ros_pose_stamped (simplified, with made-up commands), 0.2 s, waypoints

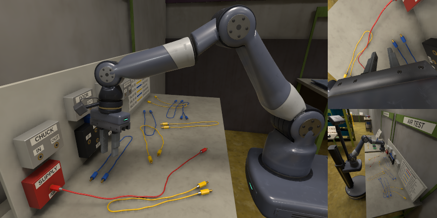R 609 199 134, 4 16 -99, 96 -28 -1, 30. Base. Camera 343 639 458, 21 -91 -37, -97 -22 0
pose: {position: {x: 0.6088, y: 0.1985, z: 0.1345}, orientation: {x: -0.796, y: -0.599, z: -0.065, w: 0.053}}
gripper: {position: 0.0300}
base: {forward: 0.0000, left: 0.0000, turn_left: 0.000}

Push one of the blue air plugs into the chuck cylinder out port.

pose: {position: {x: 0.6336, y: 0.1758, z: 0.0991}, orientation: {x: -0.704, y: -0.686, z: -0.131, w: 0.130}}
